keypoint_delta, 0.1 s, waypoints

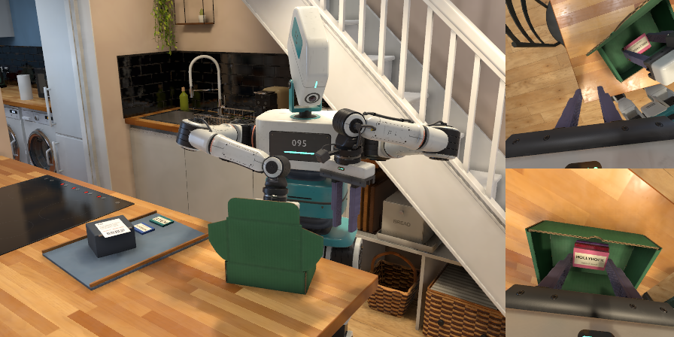R 35 635 1169, -8 97 -25, 95 0 -31, 74. L 219 500 1107, 0 100 0, -70 0 71, 36. Base. Camera 1608, -1 30 95, 100 2 0

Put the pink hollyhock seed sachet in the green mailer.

R500469501486499502511500496 L482474490517500509484499487 B500500500
